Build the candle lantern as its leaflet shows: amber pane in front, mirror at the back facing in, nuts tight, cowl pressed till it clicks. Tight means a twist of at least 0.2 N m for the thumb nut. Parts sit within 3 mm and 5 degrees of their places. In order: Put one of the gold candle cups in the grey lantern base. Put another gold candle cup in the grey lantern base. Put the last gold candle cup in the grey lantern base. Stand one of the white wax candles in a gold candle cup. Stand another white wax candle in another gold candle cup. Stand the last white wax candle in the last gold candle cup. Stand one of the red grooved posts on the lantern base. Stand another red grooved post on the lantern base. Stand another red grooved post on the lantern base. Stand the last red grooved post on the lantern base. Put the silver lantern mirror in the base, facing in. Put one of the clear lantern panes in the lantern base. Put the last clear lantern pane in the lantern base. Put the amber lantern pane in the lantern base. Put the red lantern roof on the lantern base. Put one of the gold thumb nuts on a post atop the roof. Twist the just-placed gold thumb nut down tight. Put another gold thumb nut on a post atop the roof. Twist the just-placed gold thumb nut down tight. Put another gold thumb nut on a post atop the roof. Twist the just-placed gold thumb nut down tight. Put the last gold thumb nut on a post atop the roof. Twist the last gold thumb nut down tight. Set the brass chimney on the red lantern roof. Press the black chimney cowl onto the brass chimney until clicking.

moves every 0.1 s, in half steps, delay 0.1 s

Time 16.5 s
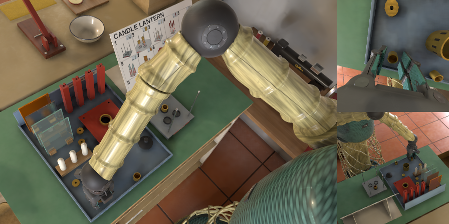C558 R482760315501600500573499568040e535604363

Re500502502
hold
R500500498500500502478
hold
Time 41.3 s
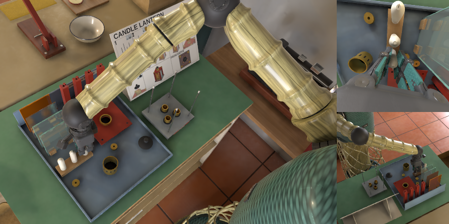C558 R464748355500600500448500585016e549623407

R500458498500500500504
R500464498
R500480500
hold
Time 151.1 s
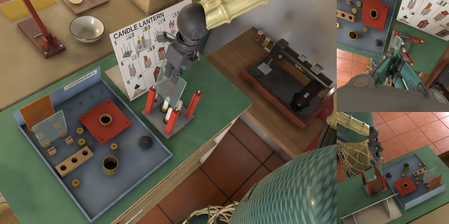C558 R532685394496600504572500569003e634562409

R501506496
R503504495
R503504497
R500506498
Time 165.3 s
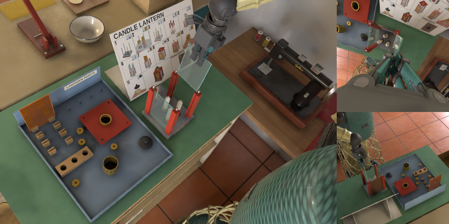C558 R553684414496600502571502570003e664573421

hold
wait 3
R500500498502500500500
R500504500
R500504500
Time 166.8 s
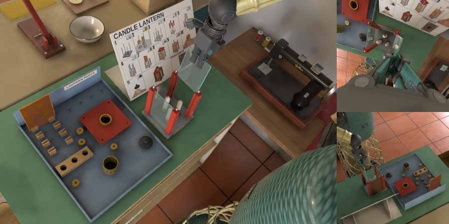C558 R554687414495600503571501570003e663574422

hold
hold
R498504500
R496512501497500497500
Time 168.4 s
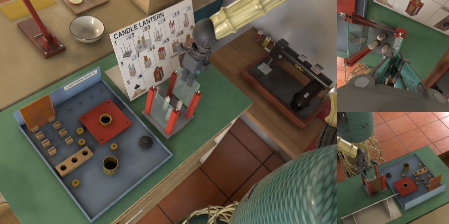C558 R552718415499600499571501570003e641579428

R500540498
R500526498
R500516500
hold
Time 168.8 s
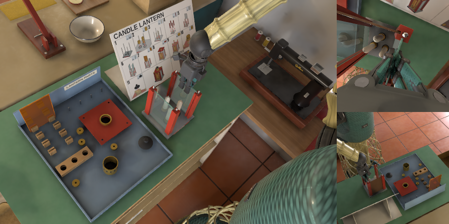C558 R552728415499600499571502570003e634581430

hold
R500502500500500500510
R499502498500500500509
hold
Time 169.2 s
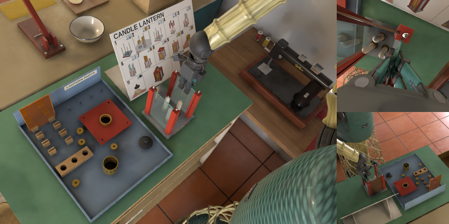C558 R552728415499600499571502570009e633582430

hold
R500494500
R500474500e521494497
R498450500e537486493
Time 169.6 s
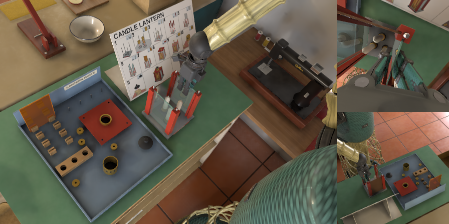C558 R552728415499600499571502570015e635581429

R485428494500494500500e536482486
R466422489500488498500e520484486
R434444484502480499500e477496494
R410472480500470500500
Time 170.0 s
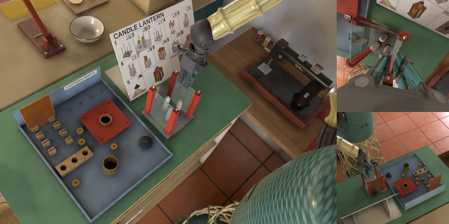C558 R547712414499600499566501575015e638578427

R399492477500466500500
R399498477500466500500
R401498473500466500500e413524501
R400498473502466500500e417528502
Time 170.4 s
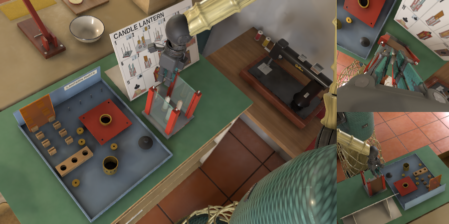C558 R528710410500600499548501588015e623580427

R399498477502468500500
R399498477500468502500
R399498475500466502500
R401498475500466502503e422534491
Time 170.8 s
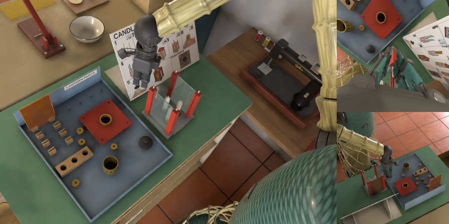C558 R506710404500600500525500597015e605586426

R401498475500466502500e424538491
R401500477502466500500e423540487
R401500477502468500500
R399498475500468502500
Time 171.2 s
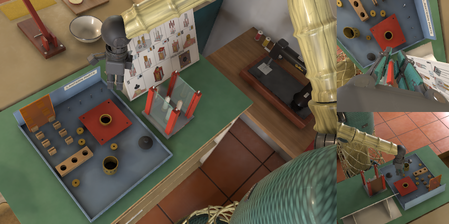C558 R484709399501600500499500600018e587594423

R399496475500466502500
R402498478501466502500e426544473
R401500477501466502500e427548470
R401500475501466502500e425548463
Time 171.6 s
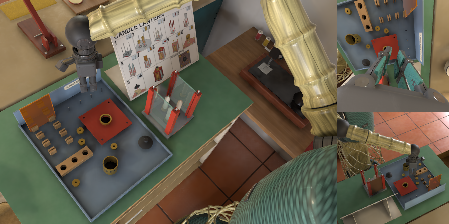C558 R462709393501600500473500596018e570604417

R401498475502466500500e424550456
R399498475502466500500e423556452
R399498475501468502500
R404502478501468502500
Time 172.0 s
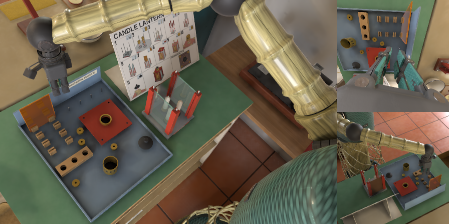C558 R440708388501600500449500586018e553616407

R420514482501474502500
R441526487501480502500
R468528494
R490522500
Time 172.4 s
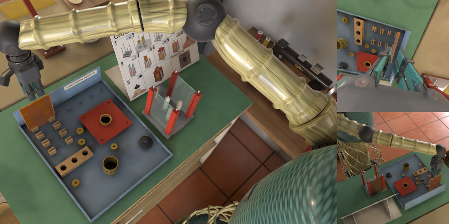C558 R422711383501600500433501574018e539628395

R500510500
R502504500
hold
hold
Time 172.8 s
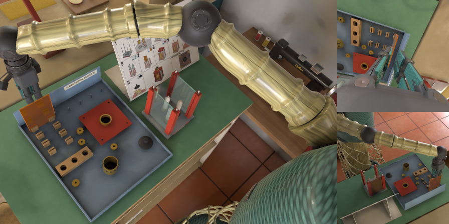C558 R421714383500600501432500573018e538630394

hold
hold
hold
hold
R500520498500498500500
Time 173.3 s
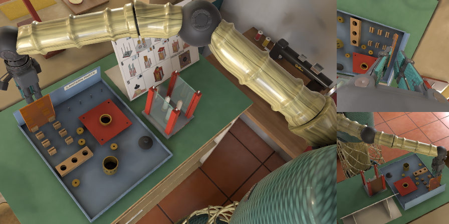C558 R421714383500600501432499574018e538630394

R503542497e492526506
R500552498
R500548500500500500500
R500544498
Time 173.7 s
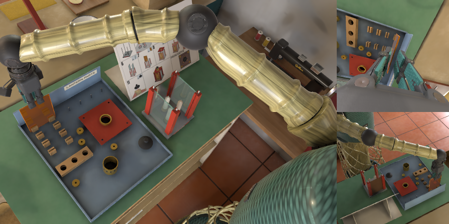C558 R421723383500600501432500573018e537634395

R500540498
R500528500
R500516500
R500506500
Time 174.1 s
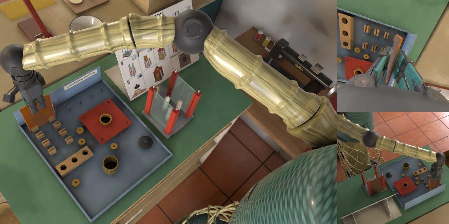C558 R421731383500600500432500573018e536638395

hold
hold
R500498498500500500482
hold
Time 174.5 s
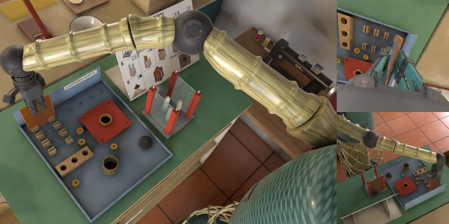C558 R421731383500600500432500573013e536639395

hold
R500500500
R500488500
R500468500
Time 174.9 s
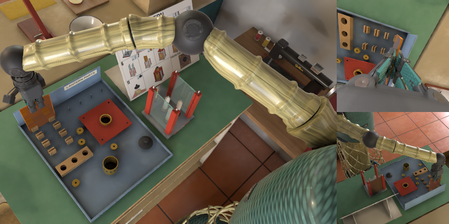C558 R421731383500600500432500573003e536639395

R502454500e507480504
R502452499
R500466500
R500484500
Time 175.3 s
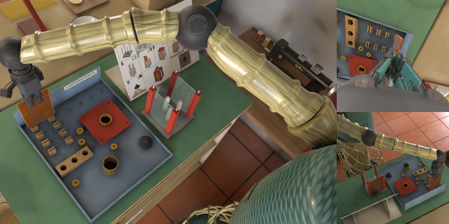C558 R421722383500600501432500573003e537634395

hold
hold
hold
hold
R502470499
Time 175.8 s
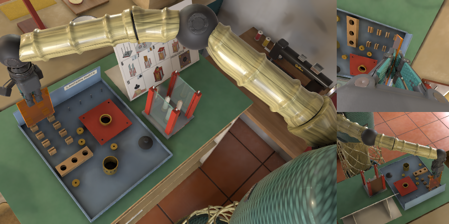C558 R421721383500600500432500573003e537633395

R508440500
R524416502e527450517
R541410502
R561418505498500500500
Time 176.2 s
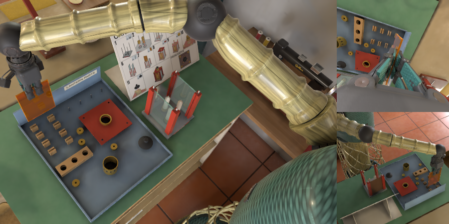C558 R425708383500600501432499573003e540626396

R577436507
R591452506498498500500
R599466508e585446558
R603474509e585456558
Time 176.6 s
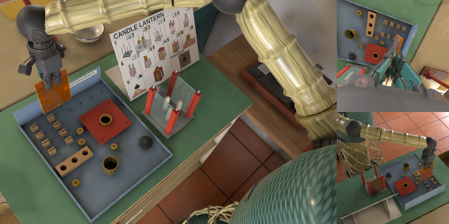C558 R442695385499600500431499572003e555610406

R603480509497500497500
R603482507
R603480507
R603478507498498500500e591470541
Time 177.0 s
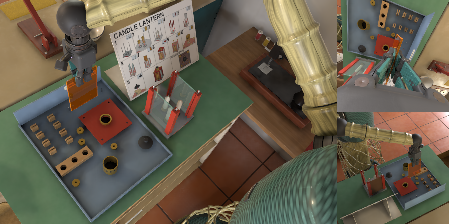C558 R468690387499600499431500572003e579598420

R601480507e591478541
R603482509e592478537
R603480509497500497500
R603480507
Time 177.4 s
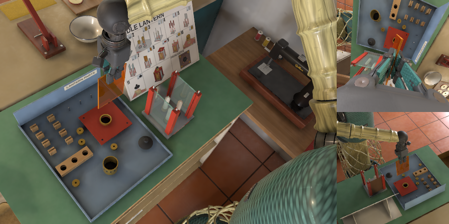C558 R487686389498600498430500572003e595594427

R603480507
R603480507498498500500e600494527
R601480509e600502527
R603482509e601502523
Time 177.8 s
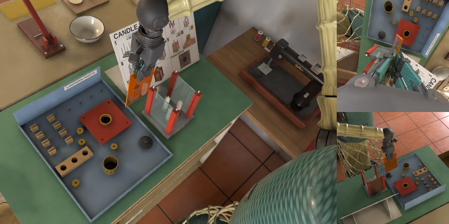C558 R510682391498600497430501571003e617590433

R603480509499500498500e602504519
R601480507e605510518
R603480507
R603480507498498500500
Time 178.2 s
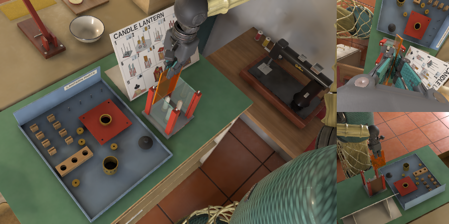C558 R535677394498600496430501571003e646592439

R599484508
R577504507499500498500e575534512
R549524502
R520526501
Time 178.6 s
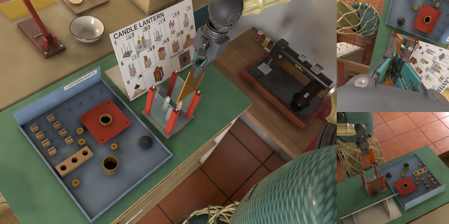C558 R552677395497600495430502571003e662597441

R504516499
R500508498
hold
hold
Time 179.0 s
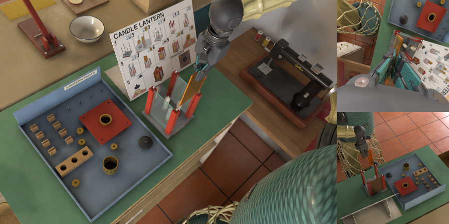C558 R553680396498600495430502571003e664600442

hold
R498504501
R497512503498500500500
R498516501
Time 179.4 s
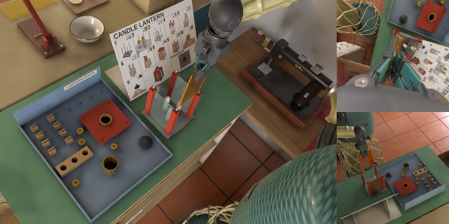C558 R553681396499600495430503571003e664600442

R498514500
R500508500
hold
hold
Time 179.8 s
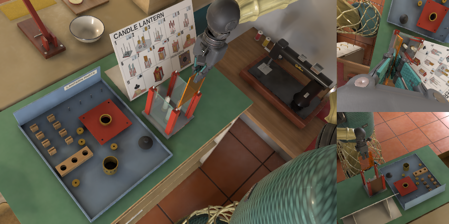C558 R553684396499600494430503571003e663601443

R499500498
hold
hold
hold
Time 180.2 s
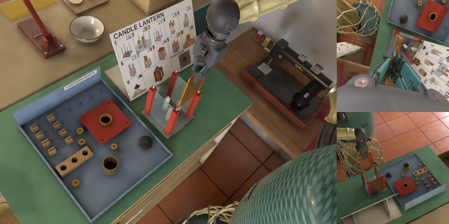C558 R553684396499600494430503571003e663601443

hold
R502500499500500502500
R503504497501500502500
R503506497
R500506498
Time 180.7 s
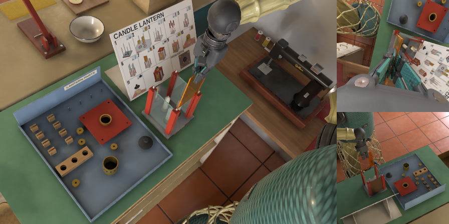C558 R553685396498600495430502571003e664601443

R500504500
R501504502
R502504500
R502506500
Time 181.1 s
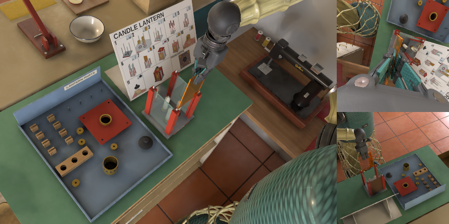C558 R553686396498600495430502571003e664602443

R500506500
R500504498
R500502498
hold
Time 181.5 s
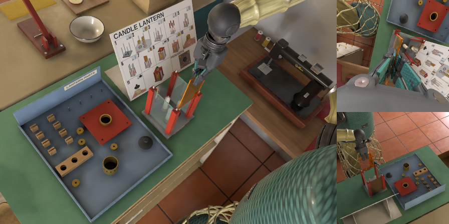C558 R554687396497600494430502571003e664602443

hold
R499500498
R497506497503500497500
R493514494
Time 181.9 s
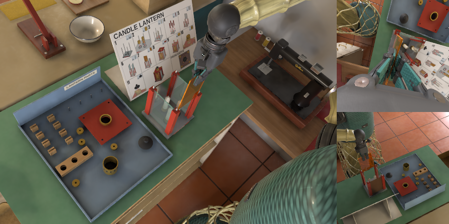C558 R553688396498600495429502571003e662602443

R492518492505502495500
R494520492505502495500
R495524495503500497500
R497532497
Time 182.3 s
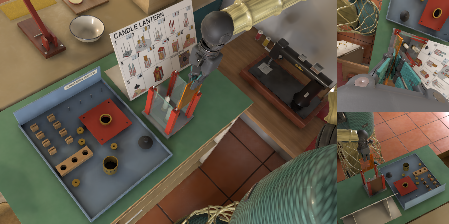C558 R552692395501600498430502572003e657599442

R499550498
R500564500502500500500
R500572500
R499574498
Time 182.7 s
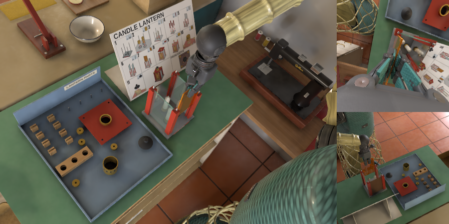C558 R552705395502600499430502571003e652600444

R500574498500500500500
R500572500
R500562500
R500548500
